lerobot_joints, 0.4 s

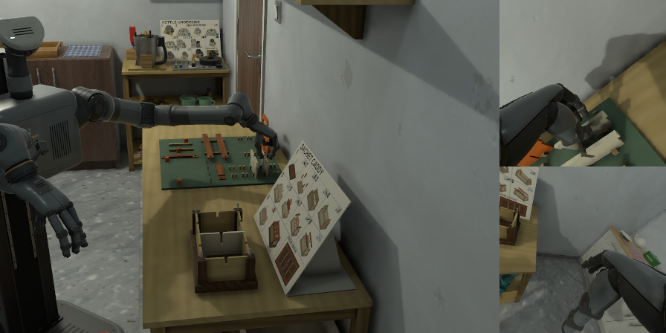R joints 25 65 5 124 62 -98 35, 535 -336 273, 0 0 -100, 100 0 0, 96, tips 17 -13 122, 29 106 123, 6 107 125, -18 107 121. L joints -6 67 16 89 47 -66 33, 488 685 88, 1 0 -100, -77 -63 -1, 16, tips 16 -30 124, 25 -63 125, 6 -63 125, -13 -40 67. Torso joints 540. Base. Camera 1363 -1011 879, -45 80 -40, 87 49 2
{"right_j1.pos": 25.2, "right_j2.pos": 65.2, "right_j3.pos": 4.7, "right_j4.pos": 124.1, "right_j5.pos": 62.2, "right_j6.pos": -97.7, "right_j7.pos": 35.3, "right_grip.pos": 100, "right_thumb_x.pos": 16.8, "right_thumb_y.pos": -12.7, "right_thumb_z.pos": 121.9, "right_index_x.pos": 29.1, "right_index_y.pos": 106.0, "right_index_z.pos": 123.5, "right_middle_x.pos": 5.6, "right_middle_y.pos": 107.0, "right_middle_z.pos": 124.6, "right_ring_x.pos": -18.0, "right_ring_y.pos": 106.8, "right_ring_z.pos": 121.1, "left_j1.pos": -6.0, "left_j2.pos": 66.6, "left_j3.pos": 16.0, "left_j4.pos": 88.5, "left_j5.pos": 47.3, "left_j6.pos": -66.0, "left_j7.pos": 32.7, "left_grip.pos": 17, "left_thumb_x.pos": 16.5, "left_thumb_y.pos": -30.4, "left_thumb_z.pos": 123.9, "left_index_x.pos": 25.0, "left_index_y.pos": -63.4, "left_index_z.pos": 124.7, "left_middle_x.pos": 5.6, "left_middle_y.pos": -63.2, "left_middle_z.pos": 124.9, "left_ring_x.pos": -13.1, "left_ring_y.pos": -40.3, "left_ring_z.pos": 66.7, "t1.pos": 539.7, "forward.pos": 0.0, "left.pos": 0.0, "turn_left.pos": 0.0}

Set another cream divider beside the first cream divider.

{"right_j1.pos": 25.2, "right_j2.pos": 65.2, "right_j3.pos": 4.7, "right_j4.pos": 124.1, "right_j5.pos": 62.2, "right_j6.pos": -97.7, "right_j7.pos": 35.3, "right_grip.pos": 100, "right_thumb_x.pos": 16.8, "right_thumb_y.pos": -12.7, "right_thumb_z.pos": 121.9, "right_index_x.pos": 29.1, "right_index_y.pos": 105.9, "right_index_z.pos": 123.5, "right_middle_x.pos": 5.6, "right_middle_y.pos": 107.0, "right_middle_z.pos": 124.6, "right_ring_x.pos": -18.0, "right_ring_y.pos": 106.8, "right_ring_z.pos": 121.1, "left_j1.pos": -6.0, "left_j2.pos": 65.7, "left_j3.pos": 15.1, "left_j4.pos": 88.0, "left_j5.pos": 46.4, "left_j6.pos": -64.8, "left_j7.pos": 32.7, "left_grip.pos": 17, "left_thumb_x.pos": 16.6, "left_thumb_y.pos": -30.1, "left_thumb_z.pos": 123.9, "left_index_x.pos": 25.5, "left_index_y.pos": -63.9, "left_index_z.pos": 124.8, "left_middle_x.pos": 5.6, "left_middle_y.pos": -63.3, "left_middle_z.pos": 124.9, "left_ring_x.pos": -13.1, "left_ring_y.pos": -40.3, "left_ring_z.pos": 66.8, "t1.pos": 539.7, "forward.pos": 0.0, "left.pos": 0.0, "turn_left.pos": 0.0}
